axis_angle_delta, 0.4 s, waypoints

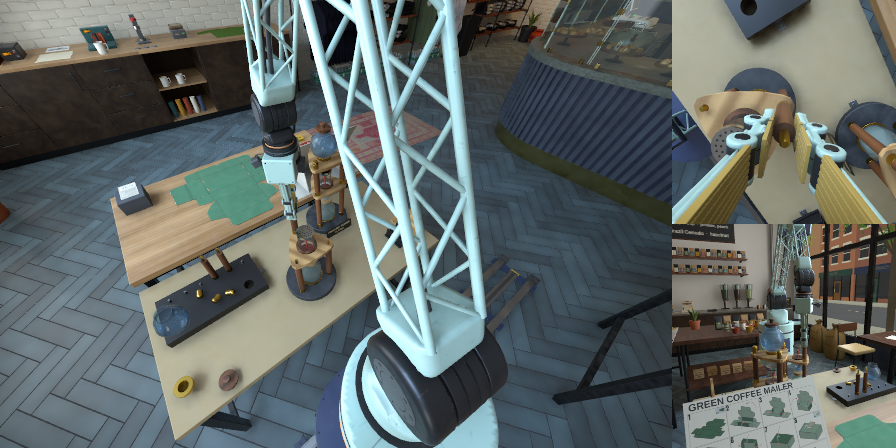R 601 -75 1064, 1 0 -100, 79 -61 1, 23. Base. Camera 42 163 1661, 53 -40 -75, -60 -80 0

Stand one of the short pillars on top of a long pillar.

position: 0.0 0.0 -0.2; gripper: 0.0
base: 0.0 0.0 0.0
